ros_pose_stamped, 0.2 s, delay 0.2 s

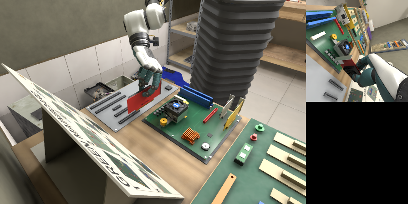R 484 -562 98, 36 -36 -86, 77 63 5, 6, tips 15 38 123, 24 59 125, 7 59 125, -10 42 56, -22 42 51. Base. Camera 966 -605 441, -77 12 -62, 14 99 1
pose: {position: {x: 0.4842, y: -0.5622, z: 0.0979}, orientation: {x: 0.418, y: 0.869, z: -0.088, w: 0.248}}
gripper: {position: 0.0061}
thumb: {thumb_x: 0.0154, thumb_y: 0.0381, thumb_z: 0.1230}
index: {index_x: 0.0241, index_y: 0.0590, index_z: 0.1251}
middle: {middle_x: 0.0067, middle_y: 0.0593, middle_z: 0.1250}
ring: {ring_x: -0.0105, ring_y: 0.0423, ring_z: 0.0560}
little: {little_x: -0.0222, little_y: 0.0416, little_z: 0.0507}
base: {forward: 0.0000, left: 0.0000, turn_left: 0.000}

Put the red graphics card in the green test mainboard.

pose: {position: {x: 0.5015, y: -0.4594, z: 0.1293}, orientation: {x: 0.417, y: 0.871, z: -0.091, w: 0.242}}
gripper: {position: 0.0000}
thumb: {thumb_x: 0.0247, thumb_y: 0.0863, thumb_z: 0.0869}
index: {index_x: 0.0185, index_y: 0.0295, index_z: 0.1092}
middle: {middle_x: 0.0039, middle_y: 0.0305, middle_z: 0.1060}
ring: {ring_x: -0.0107, ring_y: 0.0426, ring_z: 0.0558}
little: {little_x: -0.0218, little_y: 0.0416, little_z: 0.0506}
base: {forward: 0.0001, left: 0.0000, turn_left: 0.000}
